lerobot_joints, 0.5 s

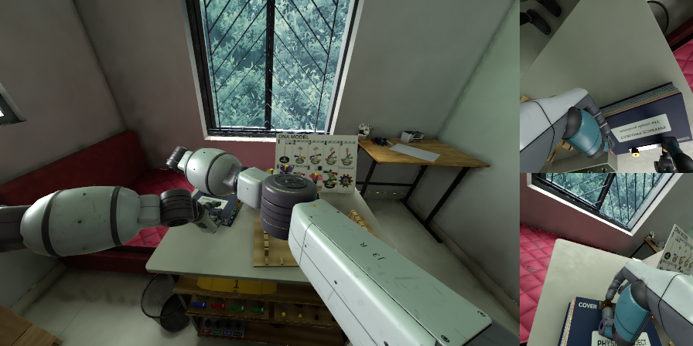R joints 109 -14 -86 42 41 -89 95, 909 233 53, 0 0 -100, 80 -60 0, 5, tips 23 41 133, 28 77 135, 9 54 83. L joints 112 57 -99 119 -134 47 73, 764 168 77, 94 -25 -25, 30 19 94, 0, tips 22 -43 153, 24 -73 155, 9 -54 93. Torso joints 380. Base. Head 0 32. Camera 241 2 572, 85 0 -53, 0 -100 0
{"right_j1.pos": 109.5, "right_j2.pos": -14.1, "right_j3.pos": -85.8, "right_j4.pos": 41.6, "right_j5.pos": 40.6, "right_j6.pos": -88.5, "right_j7.pos": 94.7, "right_grip.pos": 4, "right_thumb_x.pos": 23.2, "right_thumb_y.pos": 40.5, "right_thumb_z.pos": 132.7, "right_index_x.pos": 27.5, "right_index_y.pos": 77.0, "right_index_z.pos": 135.5, "right_middle_x.pos": 8.9, "right_middle_y.pos": 54.4, "right_middle_z.pos": 82.9, "left_j1.pos": 111.8, "left_j2.pos": 56.9, "left_j3.pos": -99.4, "left_j4.pos": 119.0, "left_j5.pos": -133.7, "left_j6.pos": 47.2, "left_j7.pos": 72.9, "left_grip.pos": 0, "left_thumb_x.pos": 21.7, "left_thumb_y.pos": -43.0, "left_thumb_z.pos": 153.4, "left_index_x.pos": 23.9, "left_index_y.pos": -73.2, "left_index_z.pos": 154.9, "left_middle_x.pos": 8.5, "left_middle_y.pos": -54.3, "left_middle_z.pos": 92.9, "t1.pos": 380.3, "forward.pos": 0.0, "left.pos": 0.0, "turn_left.pos": 0.0, "pan.pos": -0.1, "tilt.pos": 32.0}

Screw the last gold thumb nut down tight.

{"right_j1.pos": 109.1, "right_j2.pos": -0.7, "right_j3.pos": -86.3, "right_j4.pos": 58.7, "right_j5.pos": 47.5, "right_j6.pos": -63.9, "right_j7.pos": 56.3, "right_grip.pos": 6, "right_thumb_x.pos": 23.9, "right_thumb_y.pos": 38.0, "right_thumb_z.pos": 131.9, "right_index_x.pos": 27.9, "right_index_y.pos": 78.2, "right_index_z.pos": 134.5, "right_middle_x.pos": 8.9, "right_middle_y.pos": 54.5, "right_middle_z.pos": 83.4, "left_j1.pos": 111.2, "left_j2.pos": 56.9, "left_j3.pos": -99.6, "left_j4.pos": 118.7, "left_j5.pos": -134.5, "left_j6.pos": 46.8, "left_j7.pos": 73.2, "left_grip.pos": 7, "left_thumb_x.pos": 21.6, "left_thumb_y.pos": -43.2, "left_thumb_z.pos": 153.3, "left_index_x.pos": 22.2, "left_index_y.pos": -89.9, "left_index_z.pos": 157.2, "left_middle_x.pos": 8.2, "left_middle_y.pos": -54.4, "left_middle_z.pos": 93.3, "t1.pos": 380.1, "forward.pos": 0.0, "left.pos": 0.0, "turn_left.pos": 0.0, "pan.pos": -0.1, "tilt.pos": 32.2}
